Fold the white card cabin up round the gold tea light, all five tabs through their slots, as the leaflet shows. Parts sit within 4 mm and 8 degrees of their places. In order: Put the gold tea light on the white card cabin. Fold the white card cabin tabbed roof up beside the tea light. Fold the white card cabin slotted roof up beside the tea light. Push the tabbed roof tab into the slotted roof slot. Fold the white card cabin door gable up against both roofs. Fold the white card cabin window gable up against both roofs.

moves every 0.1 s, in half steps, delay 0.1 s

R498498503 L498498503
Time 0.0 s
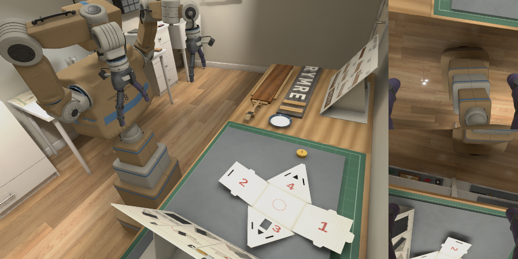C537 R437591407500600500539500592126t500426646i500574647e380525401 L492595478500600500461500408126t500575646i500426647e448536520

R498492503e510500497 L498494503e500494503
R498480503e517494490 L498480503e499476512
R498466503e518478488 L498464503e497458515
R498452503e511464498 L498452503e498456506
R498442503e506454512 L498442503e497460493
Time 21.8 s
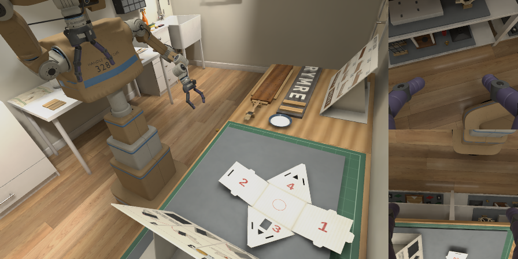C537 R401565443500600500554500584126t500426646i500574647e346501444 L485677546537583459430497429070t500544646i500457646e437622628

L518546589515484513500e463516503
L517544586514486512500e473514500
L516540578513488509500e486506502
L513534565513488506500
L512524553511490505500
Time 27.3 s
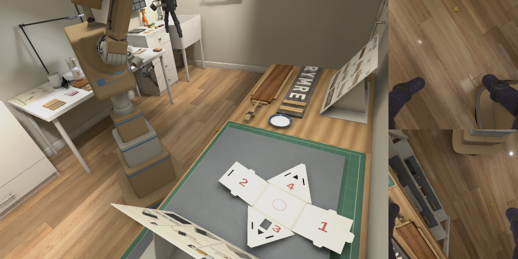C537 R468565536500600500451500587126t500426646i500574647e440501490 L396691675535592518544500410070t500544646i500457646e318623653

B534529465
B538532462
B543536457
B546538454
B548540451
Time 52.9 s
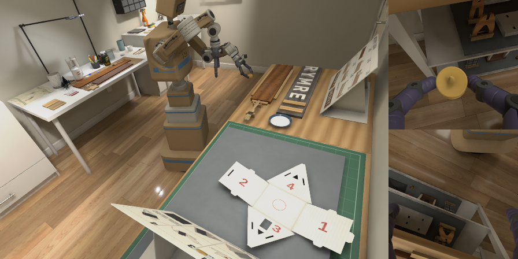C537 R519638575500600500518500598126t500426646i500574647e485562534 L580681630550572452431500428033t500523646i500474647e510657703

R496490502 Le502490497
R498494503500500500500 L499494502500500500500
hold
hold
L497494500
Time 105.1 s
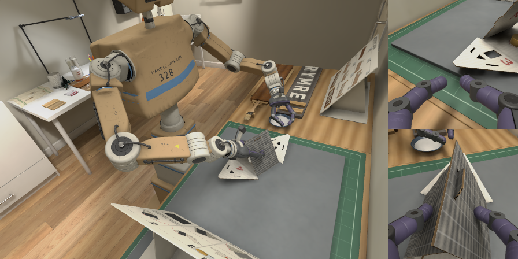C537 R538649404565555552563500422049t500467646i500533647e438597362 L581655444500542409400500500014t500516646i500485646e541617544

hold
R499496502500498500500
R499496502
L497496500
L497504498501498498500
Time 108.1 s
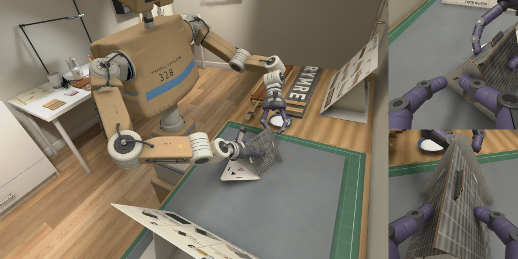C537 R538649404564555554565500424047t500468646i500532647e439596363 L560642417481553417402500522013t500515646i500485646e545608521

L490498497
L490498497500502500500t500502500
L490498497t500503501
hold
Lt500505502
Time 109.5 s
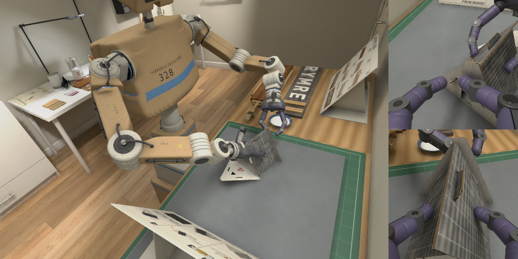C537 R538649404564554554565500424048t500468646i500532647e439596363 L559642417480553418403500523011t500514647i500486646e545607521

R486478492t500497500i500503500 L494456533503478500500t500497499i500503499
R468472482501506498500e465484480 L471446531503468500500t500494497i500508497
R450472470502516497500 L460442525501464498500t500499500i500501500
R439478459502526497500 L455450512500464500500t500501501
R432484454503530495500 L455464495502462501500
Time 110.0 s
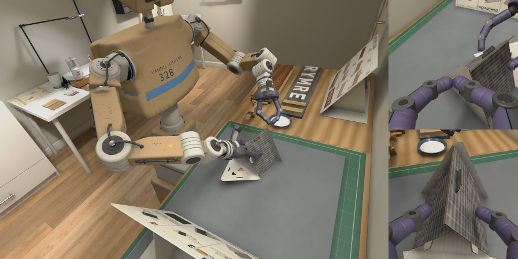C537 R531644399569553549559500419054t500465646i500535647e425593358 L556630424501555416400501499000t500508645i500492645e540615529

R426490455505530493500 L457478477502462501500i500499501
R422498462505528493500 L459492461502462501500
R418510471503522492500 L459500451503462500500e449522447
R412522482503518490500 L455504449503462500500
R409530490504514488500 L459506454503466500500
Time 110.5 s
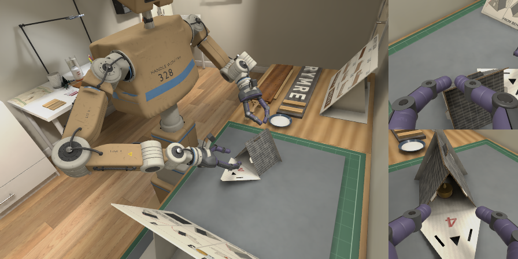C537 R510644388582548532537500407054t500465646i500535647e398590357 L545627414529556423406500465003t500510646i500490647e530620517

R410534492505512489500 L468506462503470500500e511470456
R423538494504510491500 L482502477500480500500e508474464
R441546497501508491500 L491500491e504486483
R464548502501506496500 L499498502498498499500e502494494
R484544506501504498500
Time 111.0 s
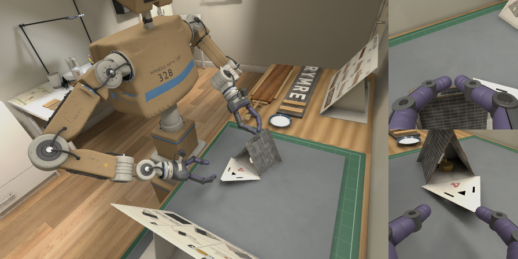C537 R491655386588540525528500404054t500465646i500535647e387590361 L539629407542558430414500448003t500510646i500490647e531615511

R497530505
hold
hold
hold
hold
R500498503
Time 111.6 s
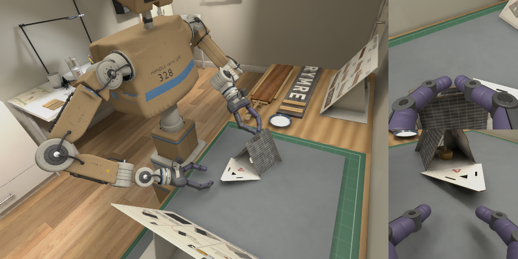C537 R490660386589539524526500404054t500465646i500535647e388593362 L539629407542557430414500448003t500510646i500490647e531615511

R502498504 L501496506
R502496504 L503496507
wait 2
L499498502
R500498503
R509504504 L499504502
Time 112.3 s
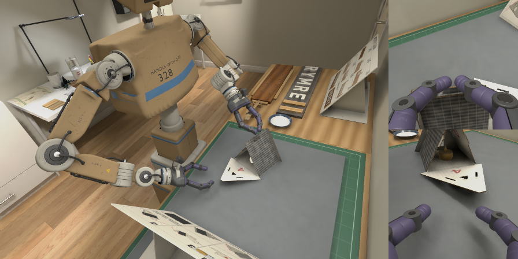C537 R490660386589539524526500404054t500465646i500535647e388593362 L540629407542557430414500448003t500510646i500490647e531616511

R521508505498498499500 L500512503500498500500
R527510507 L503516502
R527510507 L503516502
R524506507e523514499 L500514503
R521504508 L499510502e493506500
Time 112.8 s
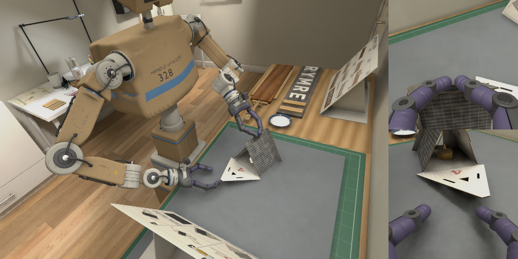C537 R497663387589539525527500404054t500465646i500535647e393598362 L540633407543557430415500447003t500510646i500490647e533615512

R520502509 L499508502
R519500508 L498506503
R513486506 L499502504
R508472506499500502500 L499504504
R507462507 L499504504502498501500t500501500
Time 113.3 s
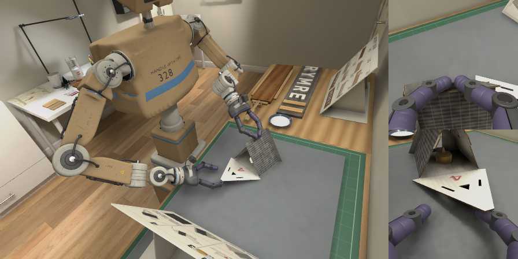C537 R501662389588539525527500404054t500465646i500535647e395599362 L540634407543557430415500448002t500509646i500490647e532616512

R512456511499500502500
R518452516498500503500
R523450519499498504500 Lt500502501
R531450525499498504500
R538454529498500506500
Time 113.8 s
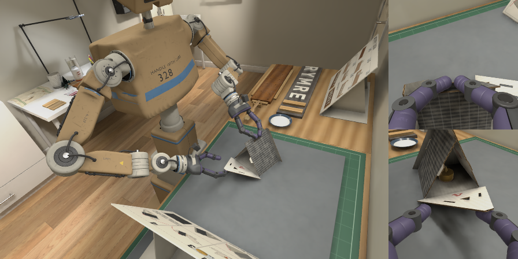C537 R506650392587542525528500404054t500465646i500535647e397595360 L540634407543557430415499447002t500509646i500490647e532616512

R540460533498500506500
R540466533498500506500 Lt500502501
R541474532498500506500
R538482529
R532488528498500503500i500499499
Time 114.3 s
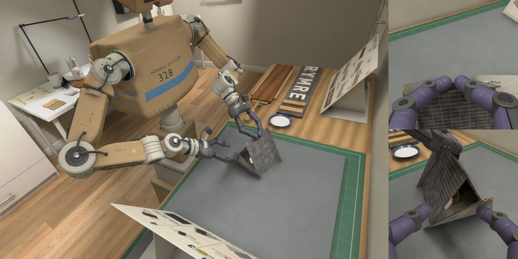C537 R517643400585547524527500404055t500465646i500536647e408598359 L540634407543557430415499447002t500510646i500490647e532616512

R525492523498498503500 Lt500502501
R519494518 Lt500503501
R514496515500500503500e524500500
R510498510i500499500e518498498
R507498507499500502500
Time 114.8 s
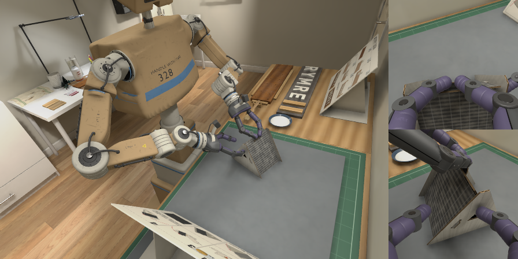C537 R522642404584549524528500404054t500465646i500535646e414599359 L540634407543557430415499447003t500510646i500490647e532616512

R505498506i500499501
R506498509
R506498509
R506498509
Ri500499501 L499502504
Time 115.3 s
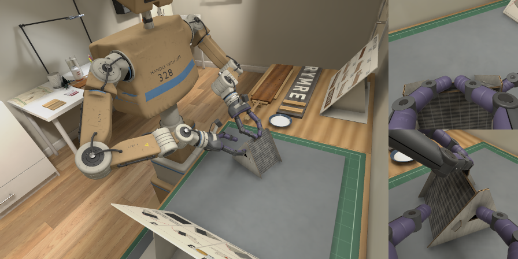C537 R523642404584550523527499404055t500465646i500536646e416600360 L540634407543557430415499447002t500509645i500490647e532616512

R504498505 L499500504
R502498504 Lt500504502
R499498502 L498498503
R497498500 L498494503t500504502
R494498498 L498488503t500501500
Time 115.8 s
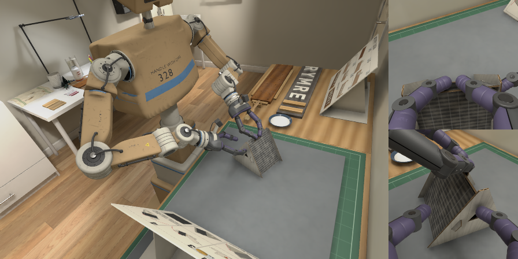C537 R523642404584549524527499404054t500465646i500535647e416600360 L541634407543558431415500447005t500512647i500490647e532616512

Lt500499499
Ri500500499 Lt500498499
hold
hold
R482488497i500501500 L497478508t500504500i500495500
R467480491 L496460517500502500500t500516500i500483500
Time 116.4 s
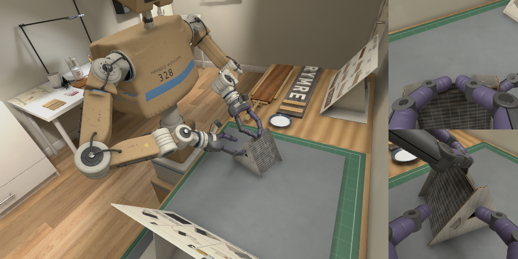C537 R522642404584549524528500404053t500465646i500535646e414599359 L540633407543558431415500447004t500511646i500490647e531616512

R457476484500504500500 L502460531498506499500t500517500i500482500
R455478478501510498500 L517472549498510499500
R451486465500516497500 L534488563497512498500
R452492454500522497500 L542500569497516498500e432556540
R454498448500526497500 L545502571497516498500e409548511
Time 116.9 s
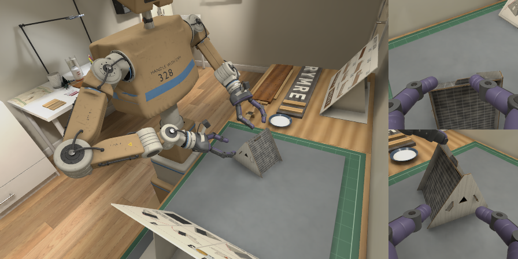C537 R511638396586549517519499402054t500465646i500535646e400592358 L544626418538556427411500454039t500528646i500472647e520627520

R456500444500528497500 L548506574497516498500e407528478
R463500452500524497500 L547510572497516498500e466502476
R472500463500520497500 L544512573498516499500e531492508
R486500482501512498500 L540508565499514502500e563490535
R495498497 L532502552499510502500e563490550
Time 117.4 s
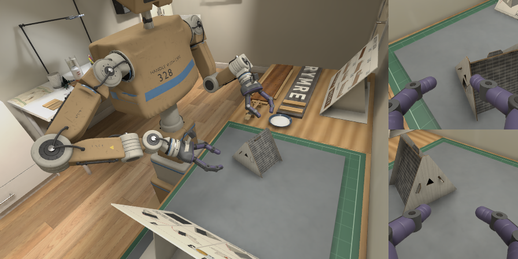C537 R501638383588547498498500400054t500465646i500535646e391588359 L556629436527553420405501468040t500529646i500472647e514630522

L518498527500506500500e542492535
hold
L499496502
hold
hold
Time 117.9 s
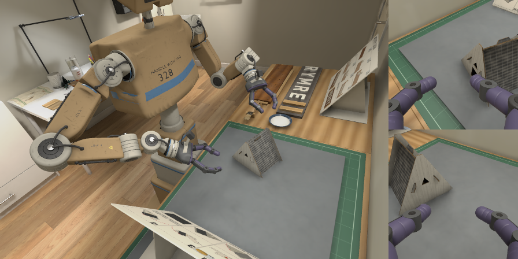C537 R501638383588547498497500400054t500465646i500535646e391587359 L559630441524553419404500472040t500529646i500472647e520629527

hold
hold
hold
hold
hold
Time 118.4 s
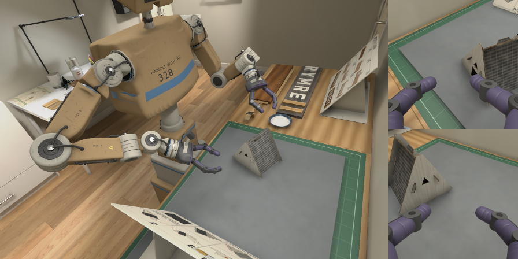C537 R501638383588547498497500400054t500465646i500535646e391588359 L559630441524553419404500472040t500529646i500472647e520629527

hold
hold
hold
hold
hold
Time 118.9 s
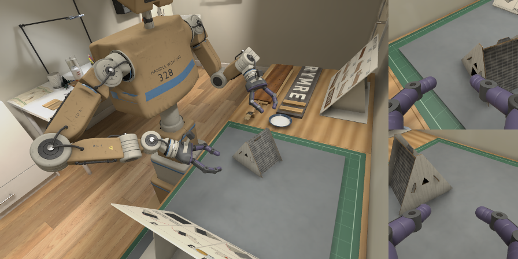C537 R501638383588547498497500400054t500465646i500535646e391588359 L559629441524553419404500472040t500529646i500472647e520629527

done
